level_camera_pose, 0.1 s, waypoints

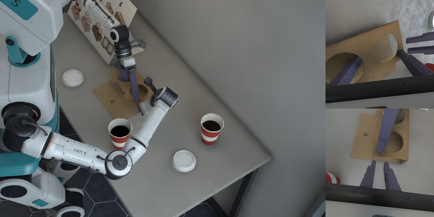R -2 1363 1084, -31 83 47, 83 -1 55, 24. L -56 1383 1176, 20 87 -45, 35 -49 -80, 115. Base. Camera 1428, 4 78 62, 100 -5 0
R499841521469583547583499555024 L486846544520587455535451420115 B500500500

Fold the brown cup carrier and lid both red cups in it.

R482840512483595526583500556000 L486848544520587454534450420116
